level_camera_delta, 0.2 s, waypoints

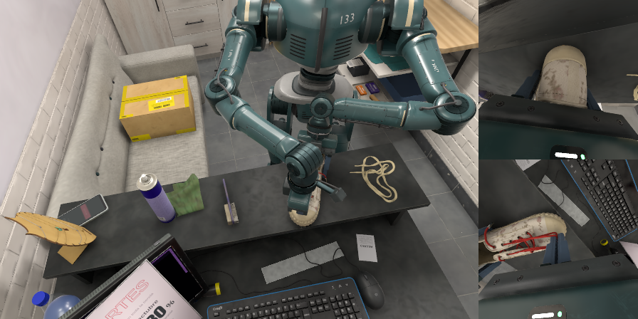R 99 715 382, 4 100 -1, -33 0 -95, 2. L 154 763 537, -12 90 -42, 96 0 -29, 67. Base. Camera 785, -7 79 61, 100 9 0

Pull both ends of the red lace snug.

R497499492499496501498 L501500502500500500490
